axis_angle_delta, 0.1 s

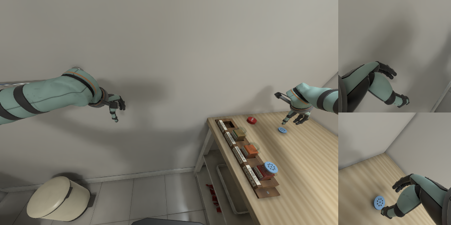R 578 -572 71, -1 0 -100, 14 -99 -1, 51, tips 13 8 105, 17 71 105, 4 71 105. L 485 234 178, 0 0 -100, -100 0 0, 57, tips 13 -5 105, 18 -74 106, 3 -74 105. Base. Camera 158 4 496, 73 5 -68, 6 -100 -1

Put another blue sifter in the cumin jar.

right position: 0.2 -0.3 -1.3; rotation: 0.05 -0.28 0.96 1.6; gripper: 5.1; thumb: 0.0 -0.1 0.0; index: 0.0 0.0 0.0; middle: 0.0 0.0 0.0
left position: 0.0 0.0 0.0; rotation: -0.90 0.43 0.12 0.1; gripper: 5.7; thumb: 0.0 0.0 0.0; index: 0.0 0.0 0.0; middle: 0.0 -0.1 0.0
